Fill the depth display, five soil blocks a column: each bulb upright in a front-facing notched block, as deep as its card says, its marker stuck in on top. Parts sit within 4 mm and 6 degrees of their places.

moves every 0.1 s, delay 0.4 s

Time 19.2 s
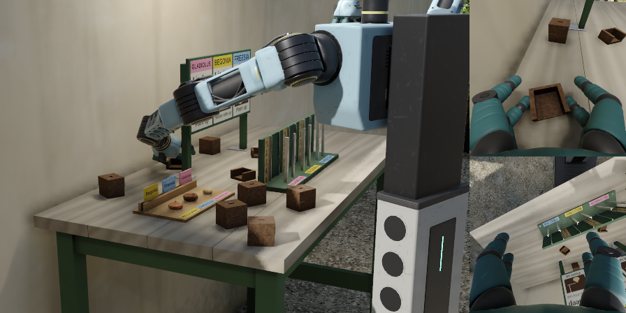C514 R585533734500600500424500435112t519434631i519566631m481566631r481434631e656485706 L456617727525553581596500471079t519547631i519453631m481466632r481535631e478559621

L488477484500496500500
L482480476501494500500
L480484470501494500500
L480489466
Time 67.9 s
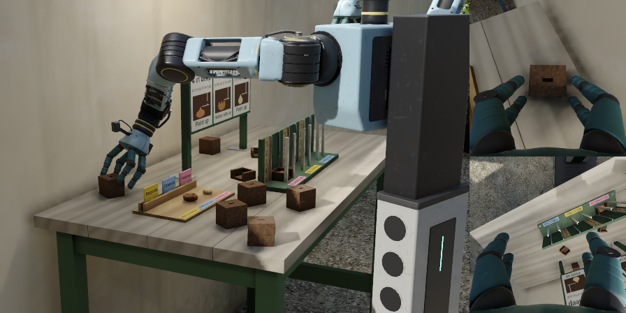C514 R585533734500600500424500435112t519434631i519566631m481566631r481434631e656486706 L423615658456582463436500577070t519543631i519457631m481457631r481543631e469532614

L500500499
hold
hold
hold
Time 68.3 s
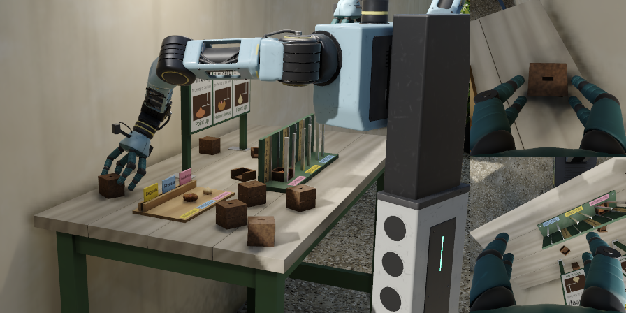C514 R585533734500600500424500435112t519434631i519566631m481566631r481434631e656485706 L423616658456582463436500577070t519543631i519457631m481457631r481543631e468534614

Lt500490500i500510500
hold
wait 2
Lt500497500i500505500
Lt499496499i500508499
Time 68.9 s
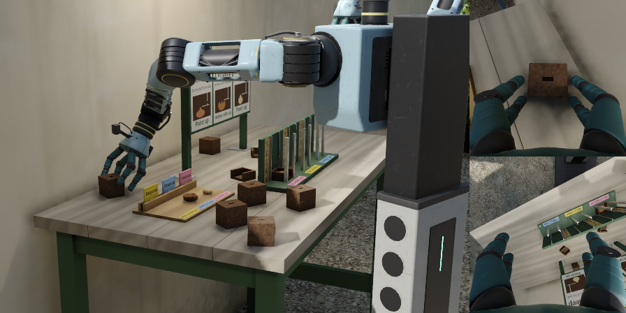C514 R585533734500600500424500435112t519434631i519566631m481566631r481434631e656486706 L423616658456582463436500577066t519541631i519459631m481457631r481543631e468535613

Lt499494499i500510499
Lt499493498i500511498
Lt500493498i500513498
Lt501493499
hold
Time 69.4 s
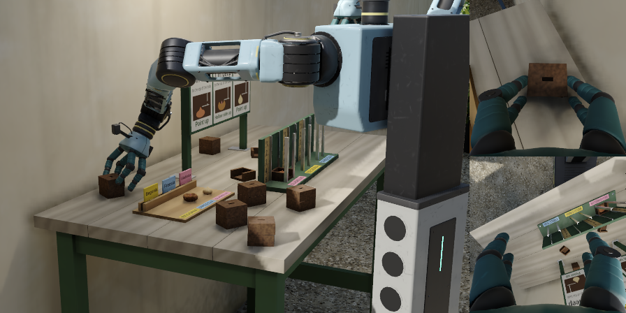C514 R585533734500600500424500435112t519434631i519566631m481566631r481434631e656486706 L423616658456582463436500577052t518534631i519465631m481457631r481543631e468535613

hold
L501493499
L503485499500501500500
L512474501500506500500
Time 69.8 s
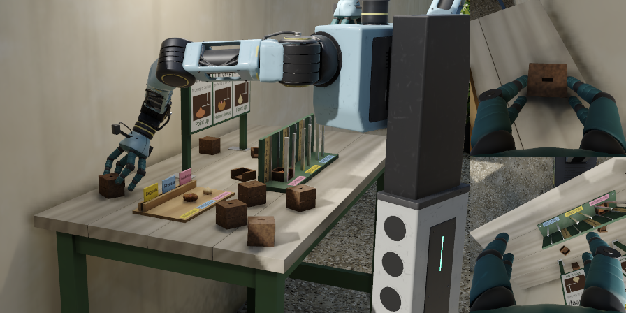C514 R585533734500600500424500435112t519434631i519566631m481566631r481434631e656486706 L423616658456582463436500577052t518533630i519466631m481457631r481543631e468535613

L526467503500513499500
L545463506501524499500
L562463508501532498500
L572464510501538497500
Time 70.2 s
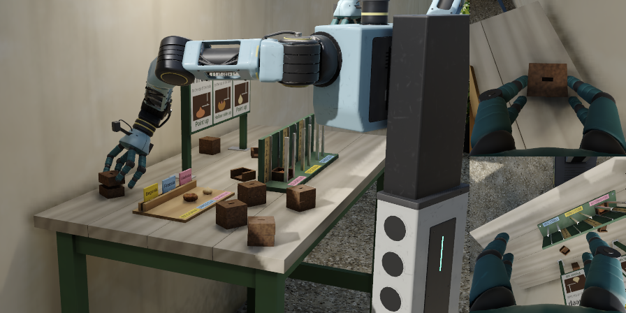C514 R585533734500600500424500435112t519434631i519566631m481566631r481434631e656486706 L423613658456582464437500577052t519533631i519466631m481457631r481543631e468534612

L576464511500539497500
L576465511499540497500e501477483
L576466511499539497500
L577468512499536496500
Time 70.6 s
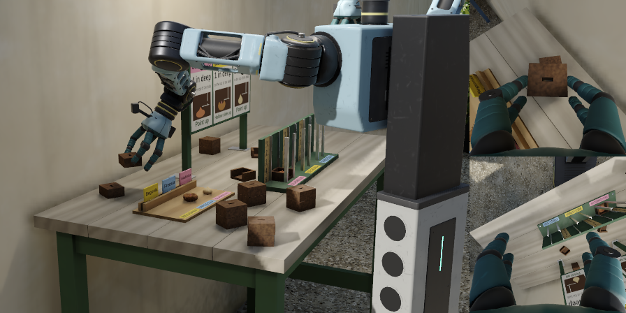C514 R585533734500600500424500435112t519434631i519566631m481566631r481434631e656486706 L442599661447583483468499595052t519533631i519466631m481457631r481543631e466523600

L579472513499532496500
L580478514499525497500
L581484515499519498500e513484545
L582491516499511499500e521485562
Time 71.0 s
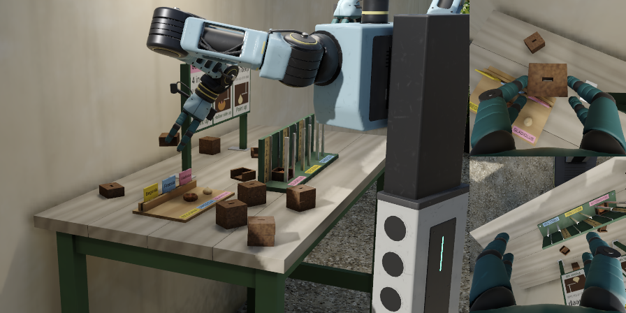C514 R585533734500600500424500435112t519434631i519566631m481566631r481434631e656485706 L465589665446584505509500600052t519533631i519466631m481457631r481543631e466517596

L583496516499506499500e529489571
L584499516e537495574
L583500516e545499571
L576500515
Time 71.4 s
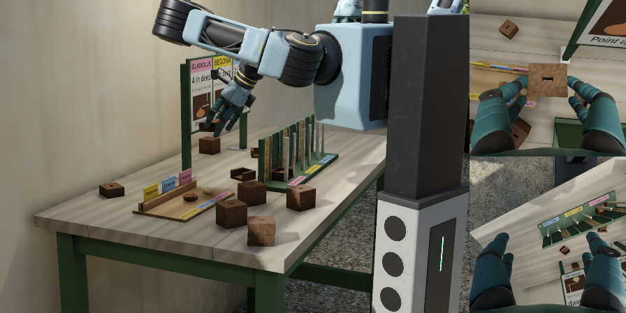C514 R585533734500600500424500435112t519434631i519566631m481566631r481434631e656485706 L493581670452585519537500593052t519533631i519466631m481457631r481543631e469512604

L565500512
L548500508
L532501504
L517506502
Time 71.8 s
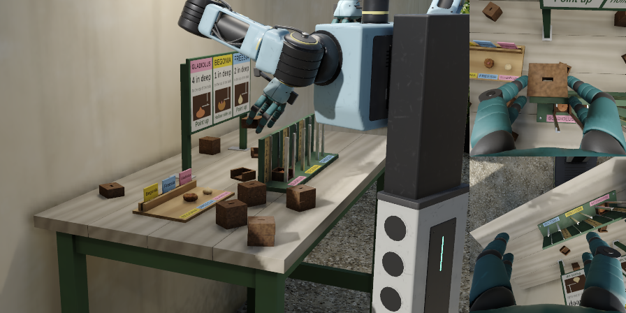C514 R585533735500600500424500435112t519434631i519566631m481566631r481434631e656485706 L521581676452585520540501592052t519533631i519466631m481457631r481543631e481509629

L507510500
L501511499
L500508499
L500505498
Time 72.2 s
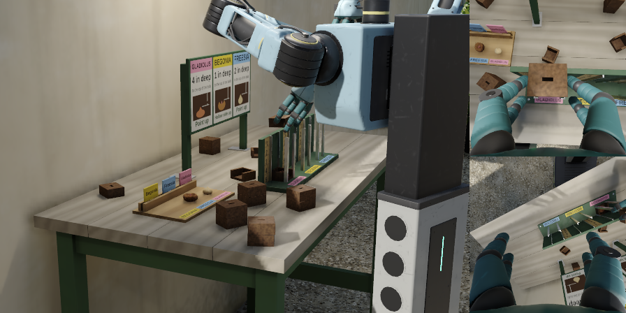C514 R585533734500600500424500435112t519434631i519566631m481566631r481434631e656485706 L537581679452586520540501592052t519533631i519466631m481457631r481543631e494510643

hold
L500501498
hold
hold
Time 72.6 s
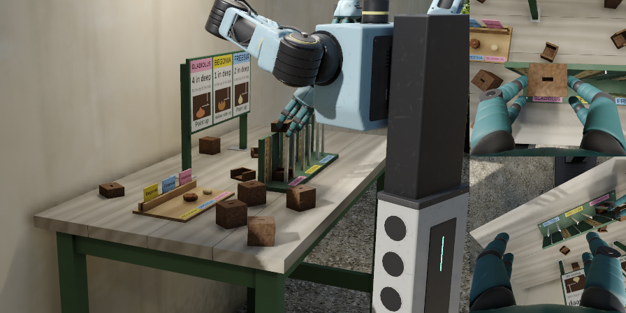C514 R585533734500600500424500435112t519434631i519566631m481566631r481434631e656485706 L538584680453586520540501592052t519533631i519466631m481457631r481543631e496512645

L500502499500501499500
L500504498500502499500
L500506498
L499506499501501500500
L499506499502500502500
L500507499503500505500
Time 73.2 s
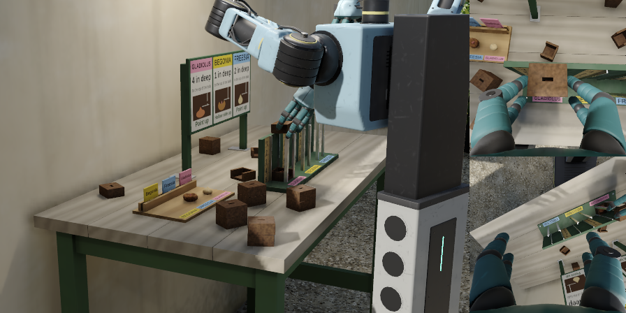C514 R585533734500600500424500435112t519434631i519566631m481566631r481434631e656485706 L538585680453586520541501591052t519533631i519466631m481457631r481543631e495512645

L501507498503500506500
L501506499502500505500
hold
hold
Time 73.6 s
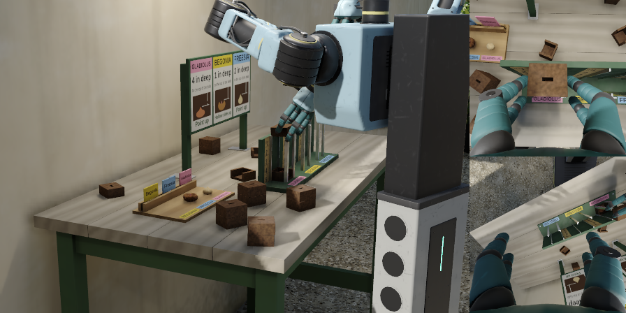C514 R585533734500600500424500435112t519434631i519566631m481566631r481434631e656485706 L538587680454586521542500591052t519533631i519466631m481457631r481543631e496513645

L500500498
hold
hold
hold
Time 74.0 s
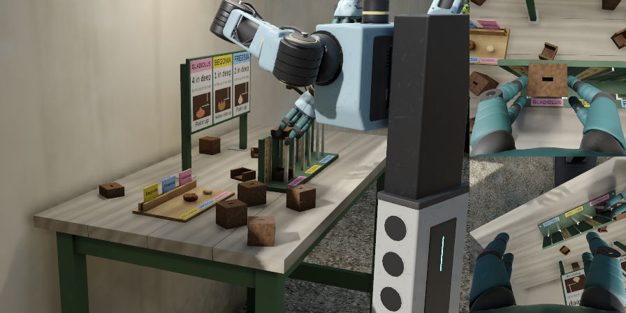C514 R585533734500600500424500435112t519434631i519566631m481566631r481434631e656485706 L538589680448582523542500591052t519533631i519466631m481457631r481543631e499513647

hold
L500504498
L500510498
L500516499
L500520499
L500522499
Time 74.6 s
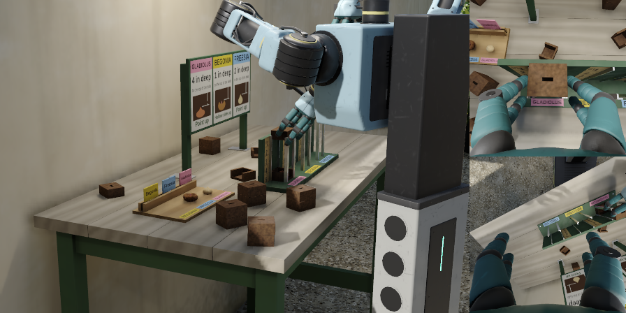C514 R585533734500600500424500435112t519434631i519566631m481566631r481434631e656485706 L538590680448582523542500591052t519533631i519466631m481457631r481543631e499513647

L499523498
L500523498
L500523498
L500523498
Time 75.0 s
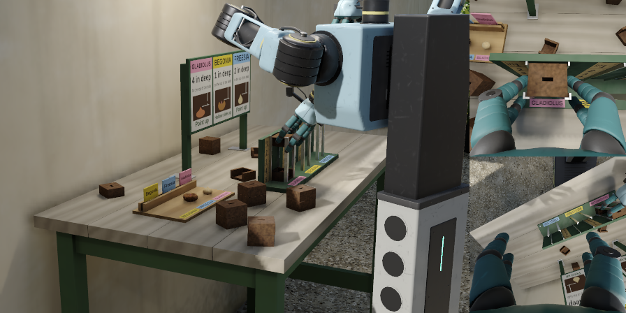C514 R585533734500600500424500435112t519434631i519566631m481566631r481434631e656485706 L538596680448582523542500591052t519533631i519466631m481457631r481543631e500517649

L500522499501500501500
L500520499
L500518498
L500514498
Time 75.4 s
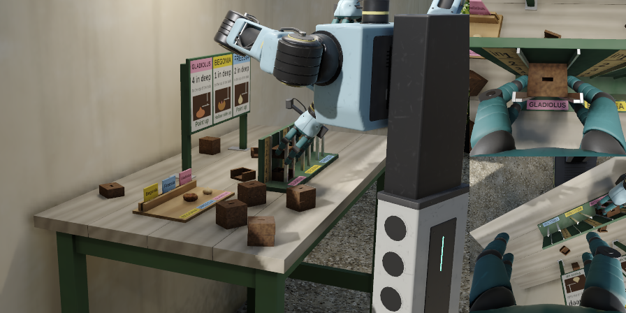C514 R585533734500600500424500435112t519434631i519566631m481566631r481434631e656485706 L538604680448582523542500591052t519533631i519466631m481457631r481543631e501520650

L500510498
hold
hold
L500500499
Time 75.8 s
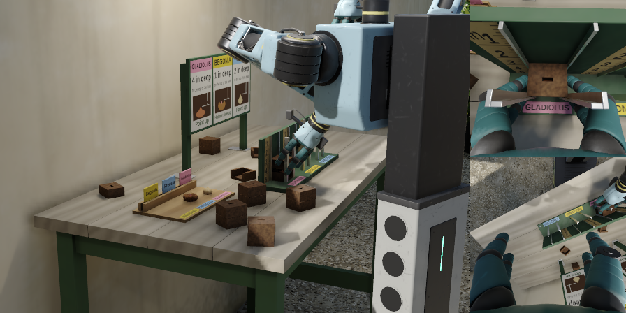C514 R585533734500600500424500435112t519434631i519566631m481566631r481434631e656485706 L538611680447582524541500591052t519533631i519466631m481457631r481543631e504524652

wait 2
Lt500499500i500501500
L500498499t500501500i500501500
L500493499t500502500i500498500m500498500r500502500
L500486499t500504500i500496500m500495500r500505500
L499474499t500504500i500495500m500496500r500504500
L500462499t500506500i500494500m500501500r500499500
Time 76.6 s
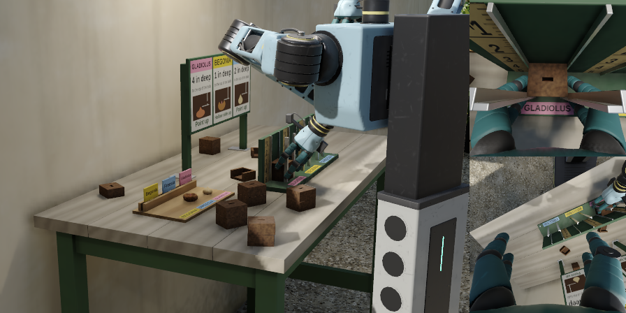C514 R585533734500600500424500435112t519434631i519566631m481566631r481434631e656485706 L538613680447582524542500591052t519534631i519466631m481457631r481543631e504526653

L499452499t500505500i500495500m500504500r500497500
L499447498m500503500
L497443498t500502500
L491443497500498499500
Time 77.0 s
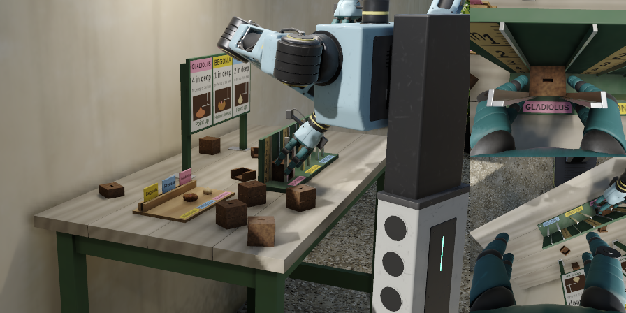C514 R585533735500600500424500435112t519434631i519566631m481566631r481434631e656485706 L538607680448582524542500591061t519538631i519461631m481454631r481546631e502522651

L469457493502493494500
L445475489504487489500
L426490485505482486500
L419497483504480485500
